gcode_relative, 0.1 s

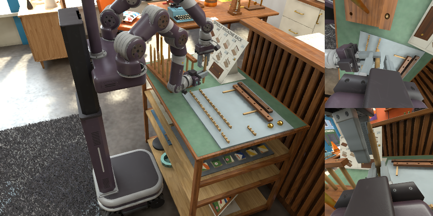R 512 -31 155, 95 32 -1, 32 -95 0, 14. L 510 -9 200, 0 0 -100, 99 12 0, 34. Base. Camera -145 -1156 908, 26 74 -62, 94 -34 -1

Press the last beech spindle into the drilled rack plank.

T1 G91 G1 X0.0 Y-0.4 Z0.0 A0.0 B0.0 C0.0 S0.0
T2 G91 G1 X0.6 Y-6.0 Z-0.6
